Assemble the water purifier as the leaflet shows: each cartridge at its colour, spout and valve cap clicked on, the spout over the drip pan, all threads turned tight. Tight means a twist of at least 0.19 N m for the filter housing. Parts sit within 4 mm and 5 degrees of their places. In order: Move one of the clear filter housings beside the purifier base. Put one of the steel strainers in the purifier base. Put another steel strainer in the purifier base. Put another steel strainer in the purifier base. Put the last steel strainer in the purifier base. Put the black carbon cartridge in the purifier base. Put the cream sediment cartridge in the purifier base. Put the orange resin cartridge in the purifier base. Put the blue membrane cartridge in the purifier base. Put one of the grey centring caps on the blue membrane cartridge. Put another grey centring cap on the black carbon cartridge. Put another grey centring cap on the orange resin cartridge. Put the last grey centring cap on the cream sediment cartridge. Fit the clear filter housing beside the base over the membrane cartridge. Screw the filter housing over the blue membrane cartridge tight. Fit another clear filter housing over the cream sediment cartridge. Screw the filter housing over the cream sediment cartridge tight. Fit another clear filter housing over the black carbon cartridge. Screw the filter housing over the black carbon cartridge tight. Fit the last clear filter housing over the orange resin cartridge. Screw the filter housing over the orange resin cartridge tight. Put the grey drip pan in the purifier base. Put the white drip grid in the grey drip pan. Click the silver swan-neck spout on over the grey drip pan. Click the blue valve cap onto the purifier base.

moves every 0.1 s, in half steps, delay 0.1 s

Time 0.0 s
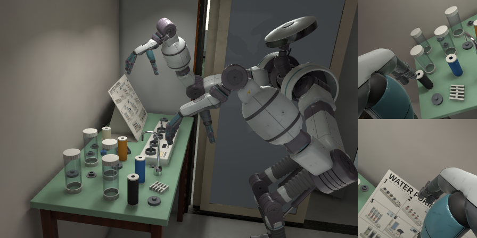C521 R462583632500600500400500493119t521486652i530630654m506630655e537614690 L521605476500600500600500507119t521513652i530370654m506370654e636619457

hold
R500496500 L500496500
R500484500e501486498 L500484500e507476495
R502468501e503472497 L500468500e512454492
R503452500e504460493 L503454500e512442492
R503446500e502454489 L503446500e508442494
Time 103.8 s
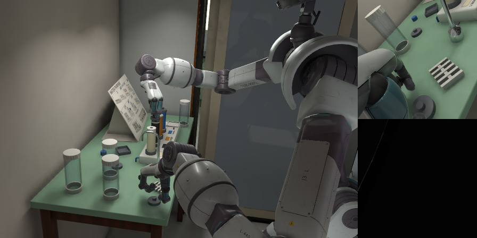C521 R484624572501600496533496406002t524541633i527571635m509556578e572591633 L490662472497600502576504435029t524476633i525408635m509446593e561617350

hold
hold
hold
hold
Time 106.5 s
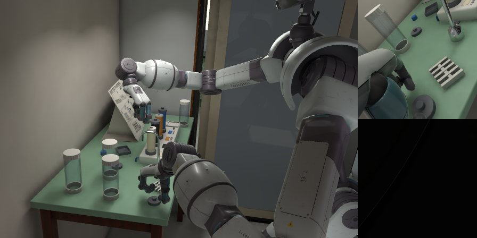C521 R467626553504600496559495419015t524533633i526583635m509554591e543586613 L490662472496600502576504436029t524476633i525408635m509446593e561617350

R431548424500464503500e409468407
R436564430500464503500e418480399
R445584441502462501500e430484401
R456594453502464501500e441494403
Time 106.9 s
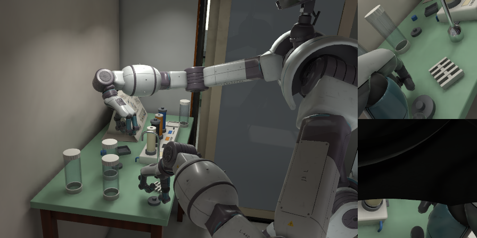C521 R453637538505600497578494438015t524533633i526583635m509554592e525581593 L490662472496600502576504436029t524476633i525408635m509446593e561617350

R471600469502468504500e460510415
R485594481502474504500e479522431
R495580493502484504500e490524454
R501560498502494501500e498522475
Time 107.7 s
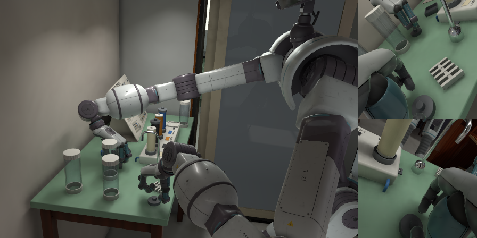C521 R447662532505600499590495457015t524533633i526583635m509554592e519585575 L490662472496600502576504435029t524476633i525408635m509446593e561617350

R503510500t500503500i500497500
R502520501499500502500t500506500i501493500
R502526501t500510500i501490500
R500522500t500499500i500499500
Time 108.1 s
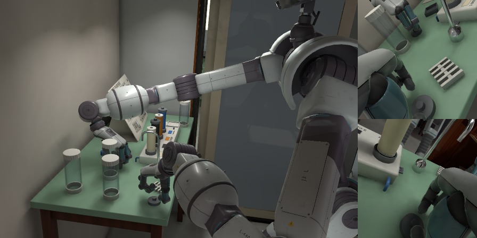C521 R448665532504600498590496457009t524537633i526579635m509554592e520587575 L490662472497600502576504435029t524476633i525408635m509446593e561617350

R498514499t500501499i500499499m500500499
Rt500494500i500498500m500500501
R500508500
Ri500497501
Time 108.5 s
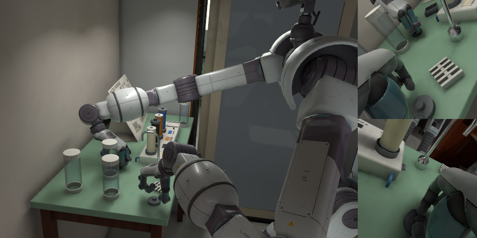C521 R448667532504600498590496457005t524538632i527575634m509554592e520588574 L490662472496600502576504435029t524476633i525408635m509446593e561617350

Rt500499501i500501501
Rt500504500i500498500m500500497
Rt501507499i501495498m500499496
R500506500t501508498i501493497
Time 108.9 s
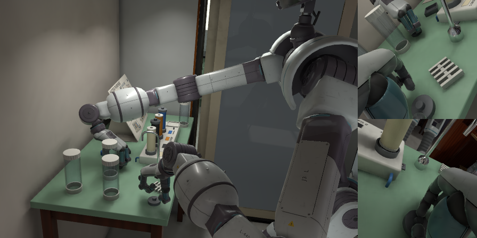C521 R448667532503600498590496457004t524538632i527573634m509554592e520588574 L490662472496600502576504435029t524476633i525408635m509446593e561617350

Rt501508498i501493498m500500496
R500502500500500500500m500500496
R502484501m500500496
R500462503500504500500t501508498i501493497m500500496
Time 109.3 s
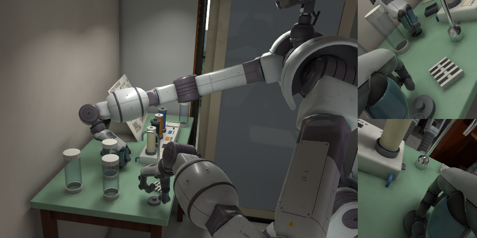C521 R448667532503600498590496457002t524540632i527571634m509554587e520587575 L490662472497600502576504435029t524476633i525408635m509446593e561617350

R499440510500518500500
R503434518500532500500t501509497i502492496m500500496e518480561
R506438529498538499500
R508444539498538499500m500501497
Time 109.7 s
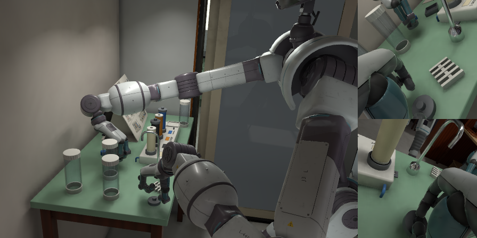C521 R448655534503600499583497444001t524541632i527571635m509554582e523584586 L490662472497600502576504435029t524476633i525408635m509446593e561617350

R510452546498540499500
R510458552498540499500
R511464557497540500500m500501498
R512468562497538500500e549492575
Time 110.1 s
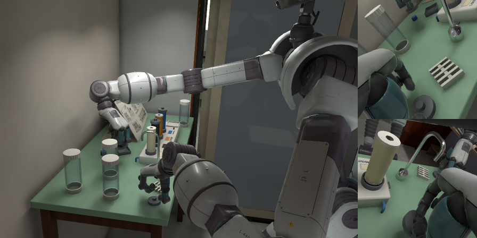C521 R450645544503600498564497423001t524541632i528571635m509555580e532583601 L490662472497600502576504435029t524476633i525408635m509446593e561617350

R513470564498538499500
R514470563498538499500
R518474561500540500500
R521474561499540502500
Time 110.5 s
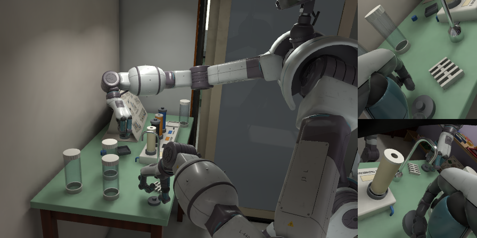C521 R452639557502600497540497408002t524541632i528571635m509555578e542581616 L490662472497600502576504435029t524476633i525408635m509446593e561617350

R525474559497538500500e567490567
R529472558497538500500
R532472555500538500500
R536472553500538500500
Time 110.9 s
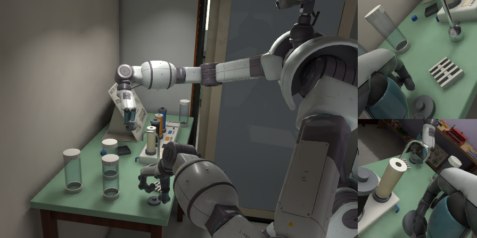C521 R457633569500600497513497401002t524541632i528571635m509555578e557579629 L490662472497600502576504435029t524476633i525408635m509446593e561617350

R540474548498538499500
R544472547497540500500
R547472544499540502500
R548474542499538502500e588470551
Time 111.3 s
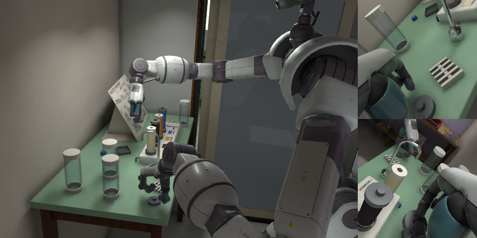C521 R466627579500600497485497401002t524541632i528571635m509555578e574576641 L490662472497600502576504435029t524476633i525408635m509446593e561617350

R551474539497538500500
R552476538498538499500
R554476539500538500500
R554480539500538500500
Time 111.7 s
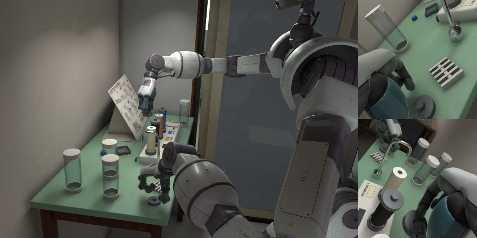C521 R476622587499600497458497409002t524541632i528571635m509555578e592569650 L490662472497600502576504435029t524476633i525408635m509446593e561617350

R551492536499536502500
R545504531497532500500
R530518521500522500500
R516528512500512500500
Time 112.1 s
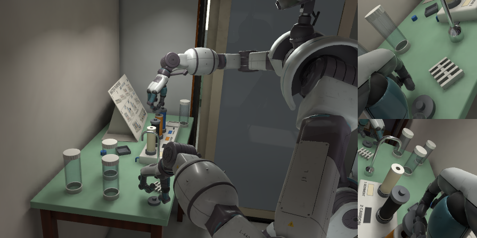C521 R486621594498600497437496422002t524541632i528571635m509555578e608563654 L490662472496600502576504435029t524476633i525408635m509446593e561617350

R505524504
hold
hold
R500498500
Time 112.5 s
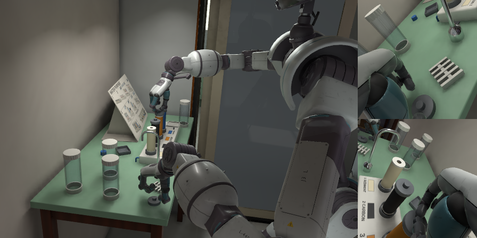C521 R487624595497600497435496424002t524541632i528571635m509555578e609563654 L490662472497600502576504435029t524476633i525408635m509446593e561617350

hold
hold
R500504500
R499508502497500500500t503508497
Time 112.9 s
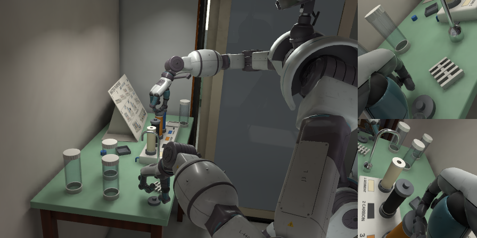C521 R487624595497600497435496424002t524541632i528571635m509555578e609563654 L490662472496600502576504435029t524476633i525408635m509446593e561617350

R499510502
R499510502497500500500
R500512500
R500512500
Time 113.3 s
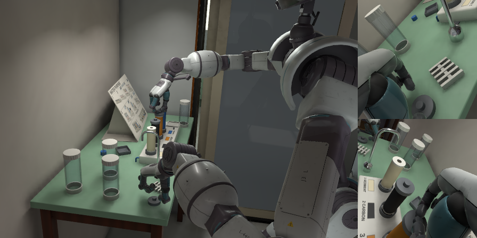C521 R487626595497600495435495424002t525541632i528571635m509555578e609564654 L490662472496600502576504435029t524476633i525408635m509446593e561617350

R500508500
R500504500
hold
hold
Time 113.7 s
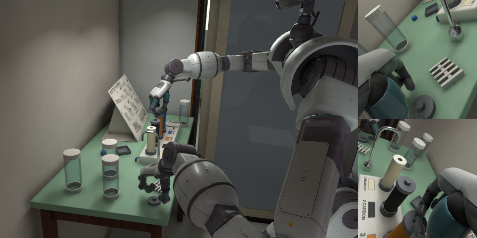C521 R487627595497600495435495424002t525541632i528571635m509555578e609564654 L490662472496600502576504435029t524476633i525408635m509446593e561617350

R500500500t500504498i500496498 L500510500t500497500i500503500
Rt500500501i500499500 L500518500t500494500i501507501
Rt500499500i500501500 L500524500t500490500i501509501
L500522500t500489500i501511500
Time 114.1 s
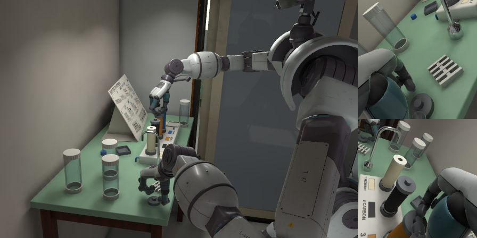C521 R487627595497600496435495424003t525540633i528572635m509555578e609564654 L490665472497600502576504435020t524471633i525414636m509446593e562618350

R500500500t500499500i500501500 L500516500t500491500i501511500
R499496502t500499500i500501500 Li501511500
R500480503500502500500t501495500i500505500m500500501 Lt500496500i501505500
R504464511500504500500t500490502i498512500m500499507 Lt500495500i501504500
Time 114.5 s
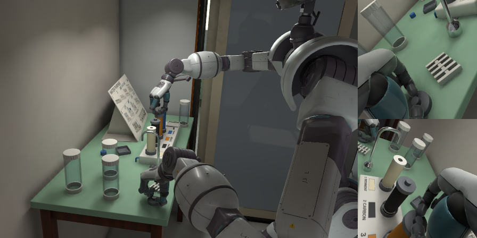C521 R487626595497600495435495424006t525538633i528574635m509555578e609564654 L490666472497600502576504435005t524462633i527426635m509446593e562618350

R521458537501512498500t499492500i498510500m500498509 L500508500t500494500i500499500
R537464564501520498500t499496500m500499510 Lt500504500i500501500
R548476582501526498500t499501499m499500507 Lt500502499i500504498m500500497
R551488587501526498500m499501505 Lt501499498i501508497m500501496
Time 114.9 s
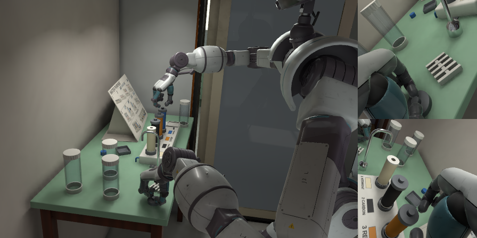C521 R494619607497600497426496433017t524531633i526584635m509554590e620556656 L490666472497600502576504435004t524461632i527427634m509446592e562618350

R551494587503526497500t500501500
R549496586503526497500m500500502 Lt501494499i501507498m500500496
R549500586503526497500 Lt501493499i501507498m500500496
R551500587501526498500 Lm500500496
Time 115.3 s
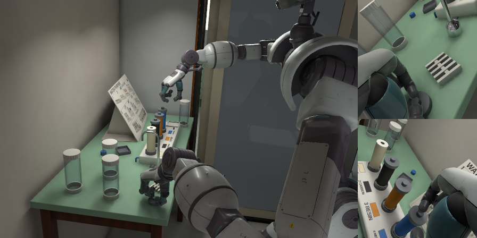C521 R504618625499600499414498448017t524532633i526584635m508554593e635545656 L490666472497600502576504435002t524460631i527430634m509446587e562619350

R548500582501524498500 Li501508498m500500496
R543498575501522498500 Lt501493498m500500496
R534500559503516497500
R522500541501512498500e525490496 Lm500500497
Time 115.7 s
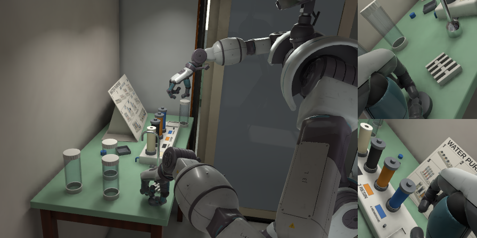C521 R513618640500600500408500462017t524532633i526584635m508554593e646537655 L490666472496600502576504435002t524460632i527430634m509446582e562618350

R511502521e513500498
R502500510e504498498 L498504499m500499498
L500486500
L500460500e483488495
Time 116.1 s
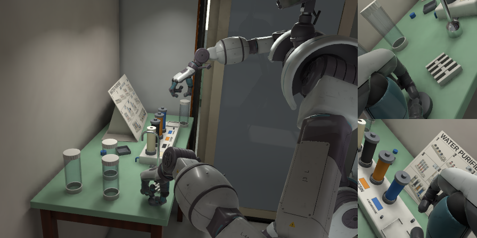C521 R515619643500600500407500464017t524532633i526584635m508554593e647536654 L490666472497600502576504435002t524461632i527430635m509445580e562619350

L500422506t501492497m500499499
L506404511
L516398522
L521400534
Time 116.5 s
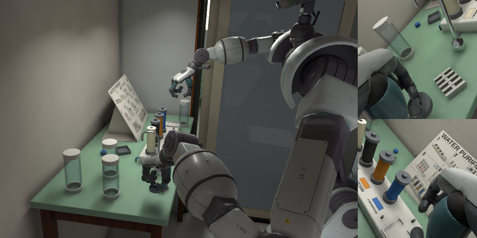C521 R515618643500600500407500464017t524532633i526584635m508554593e647536654 L492647474496600502576504436003t524461632i527430635m509444579e556615351

L529412552
L537426567
R500500500 L546444581
L550460589e441540600
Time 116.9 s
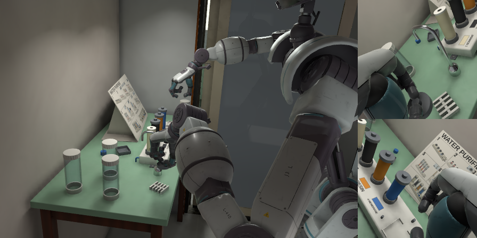C521 R514618643500600500407500464017t524532633i526584635m508554593e647536654 L499632487496600502576504436003t524461632i527430635m509444579e545620364

L549474596
L539478598
L526478603
L508476606
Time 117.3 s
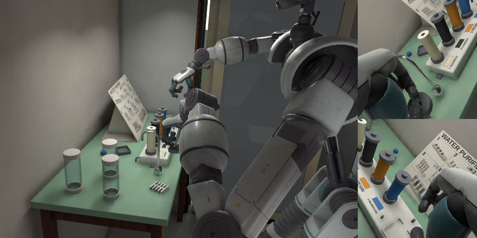C521 R515618643500600500407500464017t524532633i526584635m508554593e647536654 L507627507496600502577504436003t524461632i527430635m509444579e535628388

L485478604
L468478600
L451478592e451482595
L438478586
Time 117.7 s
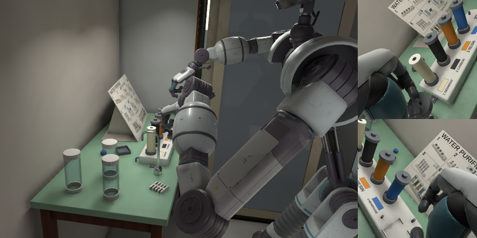C521 R515618643500600500407500464017t524532633i526584635m508554593e647536654 L501622528497600501576503436003t524461632i527430635m509444579e524628412

L427482580
L426488576
L428494570
L436504564
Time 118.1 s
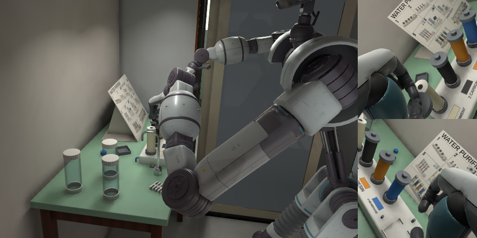C521 R515618643500600500407500464017t524532633i526584635m508554593e647536654 L487619544497600501576503436003t524461632i527430635m509444579e517623427

L456520544
L477530520t502493498
L492524503
hold
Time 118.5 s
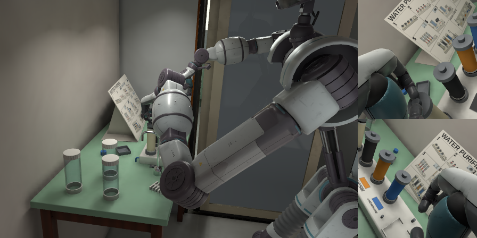C521 R514618643500600500407500464017t524532633i526584635m508554593e647536654 L481623550497600501576503435003t524461633i527430635m509444579e516623431

hold
hold
hold
Lt501493498
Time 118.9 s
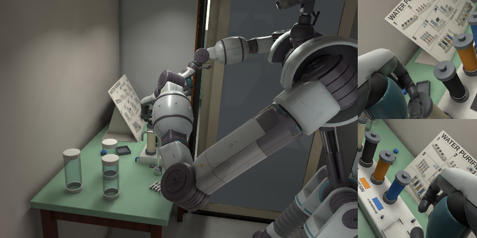C521 R515618643500600500407500464017t524532633i526584635m508554593e647536654 L480624550497600502576504436003t525461633i527430635m509444579e517623431

hold
L497502500502502504500
L496504502
L499506502502500501500
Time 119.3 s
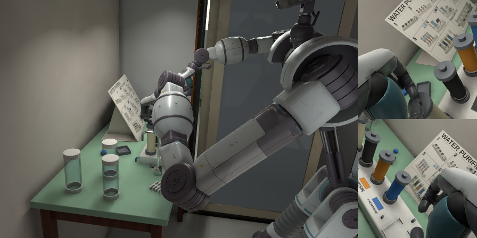C521 R515618643500600500407500464017t524532633i526584635m508554593e647536654 L480624550495600503576506435003t524461633i527430635m509444579e517624430

L500508500
L500510500t501494497i501506496
L500510500t501494498
L500510500
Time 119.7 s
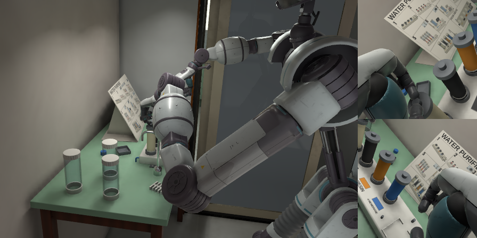C521 R515618643500600500407500464017t524532633i526584635m508554593e647536654 L480626550495600503576506435003t524461633i527430635m509444579e518625429

L500510500t501493497i501507496
Lt501492497
hold
hold
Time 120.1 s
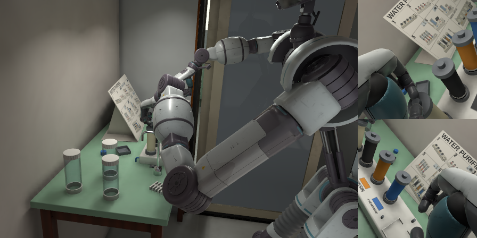C521 R515618643500600500407500464017t524532633i526584635m508554593e647536654 L480627550495600503576506435003t524461632i527430635m509444579e518625429

Rt500499501i499502502
Rt500492510i497511512
Rt501478519i496527519
Rt499465518i497536515
Rt498466509i499531505
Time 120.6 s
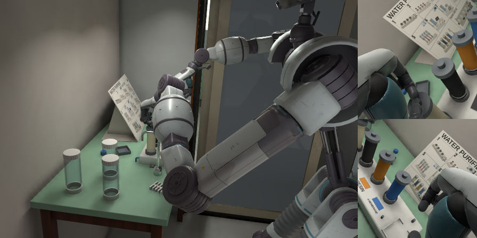C521 R515618643500600500407500464041t525518648i522605652m508554593e647536654 L480627550495600503576506435003t524461632i527430635m509444579e518625429

Rt498476501i500515499
Rt498489499i500507498
Rt499494499
hold
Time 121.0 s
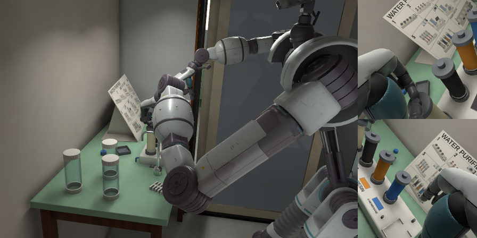C521 R515618643500600500407500464083t522488652i521628653m508554593e647536654 L480627550495600503576506435003t524461632i527430635m509444579e518625429

hold
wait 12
R504498514t500507501i500491502 L500502500t501495498i501505497
R509494532500502500500t500510501i500488502 L500500500t500499500i500501500
R516490551t499512501i500486501 Lt500501500i500499500
